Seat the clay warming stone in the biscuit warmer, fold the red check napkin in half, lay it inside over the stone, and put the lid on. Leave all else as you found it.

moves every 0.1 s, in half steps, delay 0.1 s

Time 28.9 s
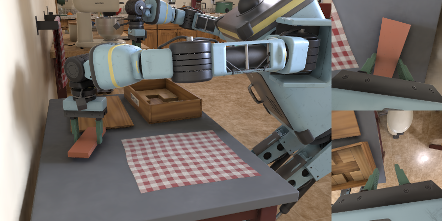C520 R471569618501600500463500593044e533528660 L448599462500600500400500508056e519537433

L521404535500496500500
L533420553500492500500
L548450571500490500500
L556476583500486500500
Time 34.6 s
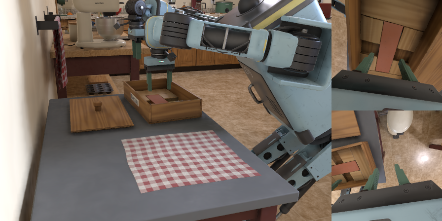C520 R471569618500600500463500593044e533528660 L498586559500600500407500463070e513525484

L500464500
L500484500
hold
hold
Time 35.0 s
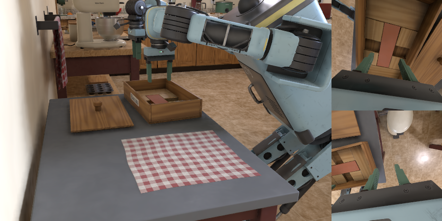C520 R471569618500600500463500593044e533528660 L498579559500600500407500463070e514520483

B500500501
B499500511
B499500528
B499501541
B499501543
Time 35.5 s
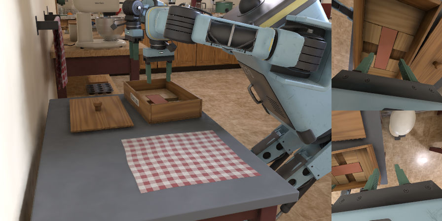C520 R467569610500600500458500591044e529528657 L497579553500600500409500458070e516520480

B499501532
hold
hold
hold
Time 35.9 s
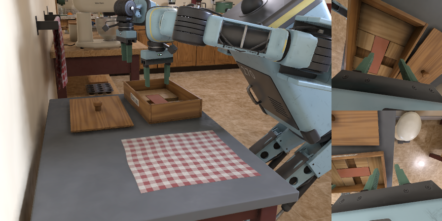C520 R462569598501600500451500587044e518528649 L496580543500600500413500451070e522521471

hold
hold
R506502488500506500500 L504500488
R511502474500512500500 L507500472500502500497
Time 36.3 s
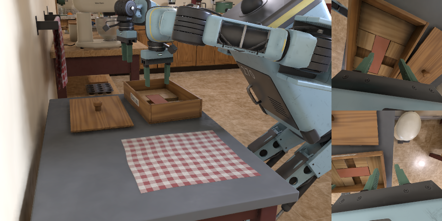C520 R462569599500600500452500588044e518528649 L496580544500600500412500452070e522521471

R519504452500522500500 L511500448500504500500
R526506433500530500500 L516500430500504500500
R530508423500534498500 L518500420500504500500
R530508421500536498500 L520500415500504498496
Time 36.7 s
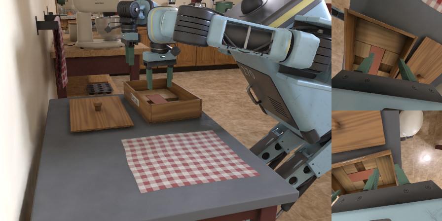C520 R467570587500600500469500595044e516528646 L499580532499600500411499454067e522520460

R530508421500538500500e473490463 L520500415500504498500
R532506421500538500500e473490463 L520500417500504500500
R532506421500536500500e473490459 L518500418500504500500
R532508421500536498500 L518500416498506498496
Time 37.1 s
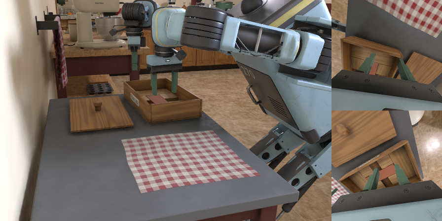C520 R473571569500600500497500600044e510526638 L503579513499600501410500457063e526519442

R530508421498536498500 L520500415498506498500e536496425
R530508423498538500500 L520500417500504500500
R532508423500538500500 L520500417500504500500
R532508421500536500500 L518500418500504498496
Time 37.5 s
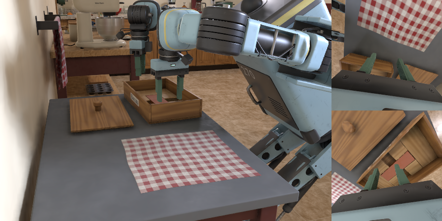C520 R480573552500600500524500597044e503525627 L508580495499600501408500460059e534519424

R530508421500536500500 L518500418500504498500
R530508423500536498500e480490436 L520500417500506500500
R530508421500536498500e482490430 L520498417
R530506421500538500500e486488430 L520500417498504500496
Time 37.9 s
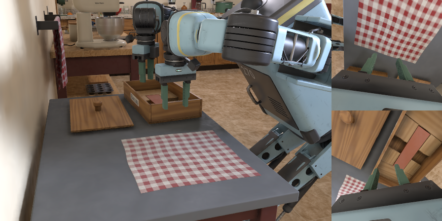C520 R487575535501600500550500587044e498523613 L512580476500600501407500464055e546522409

R532508421500538500500 L518500416498506500500
R530506421498536500500 L518500416e569504452
R530506421500536500500 L518500418500504500500
R530506421500536500500 L520500417500506498496
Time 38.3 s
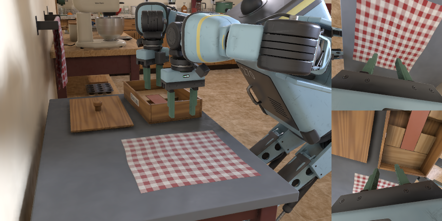C520 R494576517500600500572500570044e496522597 L516580458500600500406500467051e560523397

R530508421500536500500 L520500417
R530508423500536500500 L518500418500504500500
R530508423500536500500 L518500418500506500500
R532510421498536500500 L520502415498504500497
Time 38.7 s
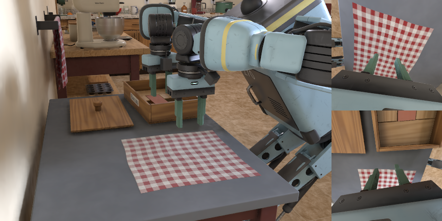C520 R500578500500600500588499548044e496521579 L520580440500600501404500471047e576527389

R532522419498532500500 L520516415498504500500e568514482
R530534423500524500500 L518530420e562512486
R521534443500514500500 L513530442e544514491
R511528468 L507526466
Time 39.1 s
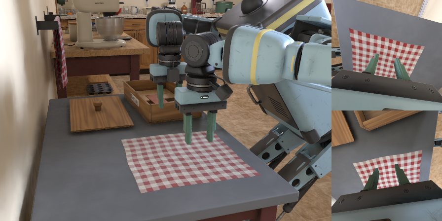C520 R507583483500600500596500528044e500523562 L525584422500600500404500473044e591531385

R504516486 L504516486
R502506496 L500506496
hold
R500500500 L500500500
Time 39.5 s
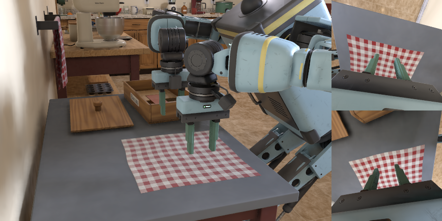C520 R508586480500600500596500527044e502525557 L525587419500600500404500473044e594533385

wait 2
R498510500500502500500 L500510502
R496526500 L500524504500502500500
R494548500 L498548504
R492564500 L498564504
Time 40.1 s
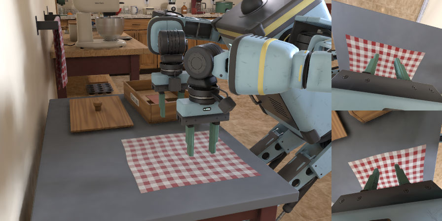C520 R508589480500600500597500526044e502527557 L525589419500600500404500474044e594533385

R494564498 L500564504
R498554500 L500556502
R500540500 L500540500
R500526500500502500500 L500526500
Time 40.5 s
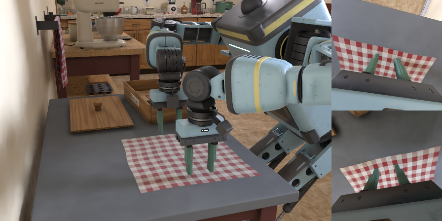C520 R507602480500600500597500526044e501534556 L525602420500600500403500474044e592536385

R500512500
R500504500 L502506500
hold
hold
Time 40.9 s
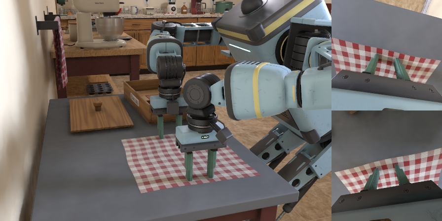C520 R507606480500600500597500525044e501536556 L525605420500600499403500474043e592537385

R500504500
R500508500
hold
hold
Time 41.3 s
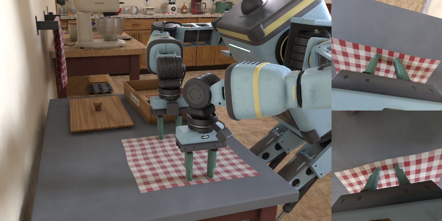C520 R507606481500600500597500525044e501537556 L525605420500600499403500474043e592537385

R500508500500500500490 L500508500502500500490
R500510500500500500490 L500510500502500500490
R500512500500500498490 L500512500502500498490
R498512500500500498490 L500514500500500498490
R498514500500500500490 L500516500500500498490
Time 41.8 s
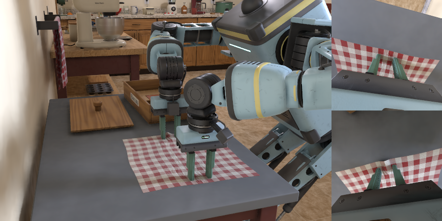C520 R507606480500600500597500525032e501537556 L525605420500600500403500474034e592537385

R500514500500500500490 L502516500502502498490
R500514500500500498490 L502514500502502500490
R498512500500500498491 L502514498502500498491
R498512500502500500493 L502512498502498498491
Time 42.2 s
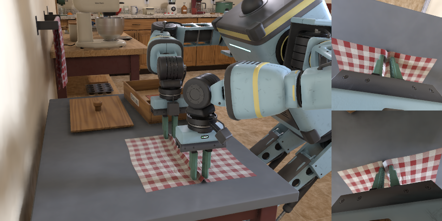C520 R507606480500600499597500525014e501537556 L525605420499600499403499475017e592537385

R500510500 L502510498500500498495
R500508500
R500506500 L502508500
R500500500 L502500500
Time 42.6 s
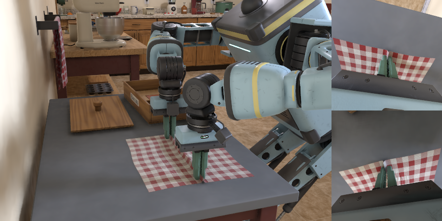C520 R507606480499600500597501525006e502537556 L525605420500600499403499475002e592537385

R500490500500500498495 L504492500
R500480500 L502480498
R500476500e500480504 L500474500
R500484500 L500484500
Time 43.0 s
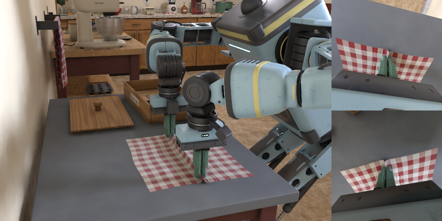C520 R507604480500600500597500525002e501536556 L525603420500600500403500475002e592537385

hold
R500500500 L500500500
hold
R500498500 L500496500
